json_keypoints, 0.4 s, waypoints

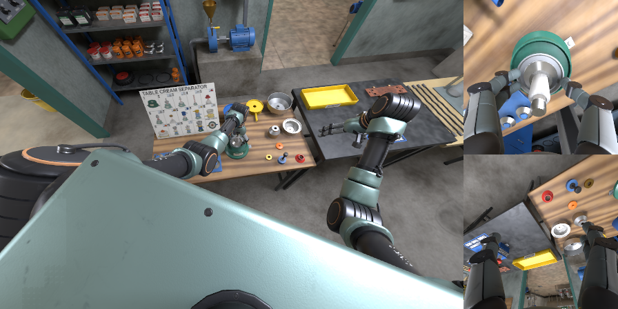R 608 -263 334, 27 3 -96, -9 100 0, 126, tips 0 -75 146, 12 74 147, -12 74 147. L 575 171 108, 0 2 -100, -17 -98 -2, 63, tips 0 40 145, 12 -39 147, -12 -40 146. Base. Camera 114 22 871, 42 17 -89, 37 -93 0
{"right": {"points": [575.4, -266.3, 449.6, 614.4, -335.6, 333.8, 600.8, -190.1, 334.4], "thumb": [0.0, -74.9, 145.6], "index": [11.5, 73.7, 146.7], "middle": [-11.5, 73.7, 146.7]}, "left": {"points": [575.4, 169.3, 227.7, 568.2, 130.5, 106.9, 582.6, 212.4, 108.4], "thumb": [0.0, 40.5, 145.3], "index": [11.5, -39.4, 146.7], "middle": [-11.5, -40.4, 146.4]}, "base": [0.0, 0.0, 0.000]}

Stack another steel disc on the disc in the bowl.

{"right": {"points": [575.5, -265.8, 449.8, 614.5, -335.1, 334.0, 601.0, -189.6, 334.6], "middle": [-11.5, 73.6, 146.8]}, "left": {"points": [540.2, 182.0, 245.1, 533.0, 142.7, 124.5, 547.6, 225.3, 125.8], "thumb": [0.0, 40.8, 145.3], "index": [11.5, -40.3, 146.6], "middle": [-11.5, -40.2, 146.4]}, "base": [-0.1, 0.1, 0.000]}
